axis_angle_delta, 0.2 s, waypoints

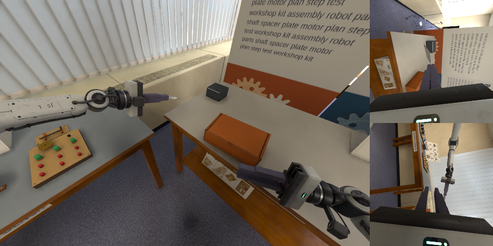R 327 -181 931, 34 94 -7, 31 -5 95, 20. L 636 89 1008, 61 -72 -33, 34 -14 93, 0. Base. Head 0 44. Camera 152 0 1312, 72 0 -69, 0 -100 0

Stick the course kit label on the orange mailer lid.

right position: 0.0 0.0 0.0
left position: -2.0 -4.9 -0.6; rotation: 0.00 0.20 -0.98 2.5; gripper: 0.0
base: 0.0 0.0 0.0
